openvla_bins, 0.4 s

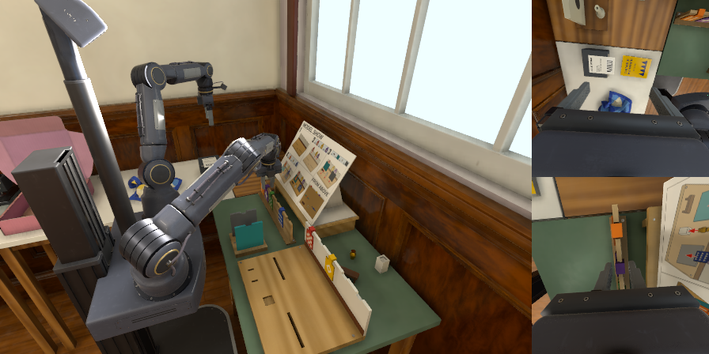R 8 37 1226, -1 80 61, 95 -18 25, 29. L -273 -281 1324, 3 87 49, 31 46 -83, 110. Base. Camera 719, -3 -87 -49

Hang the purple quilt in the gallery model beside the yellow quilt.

128 133 130 128 128 128 56 128 128 128 128 128 128 255 128 128 128
